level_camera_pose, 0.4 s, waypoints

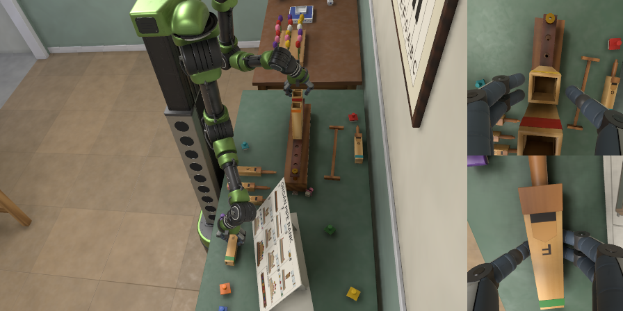R -215 1457 785, 0 100 0, 99 0 -16, 30, tips 0 -22 143, 12 24 146, -12 24 146. L 115 1186 1340, 1 97 23, 99 3 -16, 52, tips 0 35 145, 12 -34 147, -12 -33 146. Base. Camera 1481, -11 76 64, 99 14 0
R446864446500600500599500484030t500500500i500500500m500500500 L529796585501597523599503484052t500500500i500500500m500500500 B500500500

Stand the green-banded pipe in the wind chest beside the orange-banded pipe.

R447862446500600500599500485015t500528487i500475491m500475491 L527779580507593535599498484054t500501500i500499500m500499500
